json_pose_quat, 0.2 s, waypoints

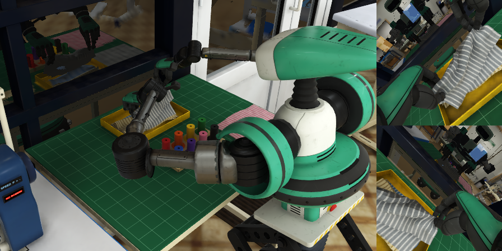R 724 -75 932, 17 0 -98, 95 26 17, 0, tips 14 41 123, 23 53 125, 6 53 124, -10 43 56, -22 42 51. L 653 102 896, 17 0 -99, -98 11 -17, 0, tips 16 -41 123, 24 -57 125, 5 -56 125, -10 -43 56, -22 -41 51. Base. Camera -408 889 1764, 58 -58 -57, -68 -73 4
{"right": {"position": [0.724, -0.075, 0.932], "rotation": [0.068, 0.604, 0.792, 0.055], "gripper": 0.000, "thumb": [0.014, 0.041, 0.123], "index": [0.023, 0.053, 0.125], "middle": [0.006, 0.053, 0.124], "ring": [-0.010, 0.043, 0.056], "little": [-0.022, 0.042, 0.051]}, "left": {"position": [0.653, 0.102, 0.896], "rotation": [0.064, -0.667, 0.741, -0.056], "gripper": 0.000, "thumb": [0.016, -0.041, 0.123], "index": [0.024, -0.057, 0.125], "middle": [0.005, -0.056, 0.125], "ring": [-0.010, -0.043, 0.056], "little": [-0.022, -0.041, 0.051]}, "base": [0.000, 0.000, 0.000]}

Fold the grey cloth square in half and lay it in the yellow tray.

{"right": {"thumb": [0.017, 0.058, 0.116], "index": [0.022, 0.045, 0.122], "middle": [0.006, 0.045, 0.120], "little": [-0.021, 0.041, 0.052]}, "left": {"thumb": [0.018, -0.059, 0.116], "index": [0.022, -0.047, 0.121], "middle": [0.005, -0.046, 0.120], "ring": [-0.011, -0.042, 0.057], "little": [-0.021, -0.041, 0.052]}}
